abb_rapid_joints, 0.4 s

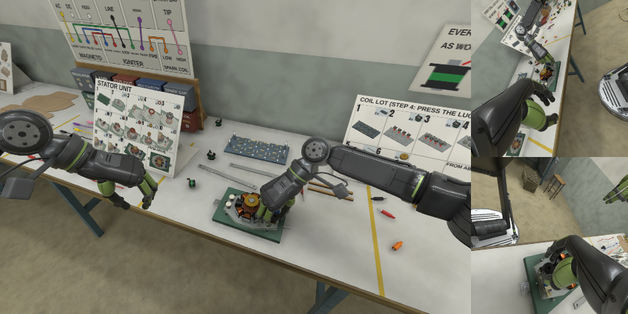R joints 77 31 -90 82 116 -71 -78, 447 -68 864, 1 1 -100, -51 86 0, 31, tips 15 24 124, 24 70 125, 6 70 126, -10 40 66, -21 39 59. L joints 124 81 -118 123 116 -60 -33, 360 254 1005, -1 1 -100, -36 93 1, 24, tips 15 -27 124, 24 -66 125, 6 -66 126, -10 -41 66, -21 -39 60. Torso joints 405. Base. Head 6 41. Camera 106 9 1382, 75 7 -66, 10 -100 0
T_ROB_R: MoveAbsJ [77.3,31.4,-89.6,82.5,116.4,-70.9,-78.3], vmax, fine, tool0;
T_ROB_R: g_MoveTo 31.1;
T_ROB_R: Set_thumb [15.3,23.7,124.0];
T_ROB_R: Set_index [23.9,69.9,125.3];
T_ROB_R: Set_middle [6.3,69.8,125.5];
T_ROB_R: Set_ring [-9.6,39.9,65.7];
T_ROB_R: Set_little [-21.1,39.2,59.4];
T_ROB_L: MoveAbsJ [123.7,80.8,-118.5,122.7,116.0,-59.9,-33.2], vmax, fine, tool0;
T_ROB_L: g_MoveTo 23.6;
T_ROB_L: Set_thumb [14.9,-27.4,124.3];
T_ROB_L: Set_index [23.9,-66.4,125.1];
T_ROB_L: Set_middle [6.0,-65.7,125.6];
T_ROB_L: Set_ring [-10.0,-40.6,66.1];
T_ROB_L: Set_little [-21.2,-39.0,59.7];
Set_torso [405.3];
Set_base [0.0,0.0,0.0];
Set_head [5.6,41.2];

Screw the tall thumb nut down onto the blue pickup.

T_ROB_R: MoveAbsJ [79.9,15.9,-92.7,65.2,115.9,-98.0,-118.2], vmax, fine, tool0;
T_ROB_R: g_MoveTo 31.2;
T_ROB_R: Set_thumb [15.4,23.1,123.5];
T_ROB_R: Set_index [23.6,70.1,125.3];
T_ROB_R: Set_middle [5.8,70.2,125.4];
T_ROB_R: Set_ring [-9.7,39.4,65.4];
T_ROB_R: Set_little [-21.3,39.6,58.9];
T_ROB_L: MoveAbsJ [123.8,80.9,-118.4,122.8,116.1,-60.0,-33.2], vmax, fine, tool0;
T_ROB_L: g_MoveTo 23.8;
T_ROB_L: Set_thumb [14.7,-26.9,124.3];
T_ROB_L: Set_ring [-10.0,-40.7,65.2];
T_ROB_L: Set_little [-20.9,-38.9,59.7];
Set_base [0.0,-0.2,0.0];
Set_head [5.8,41.2];
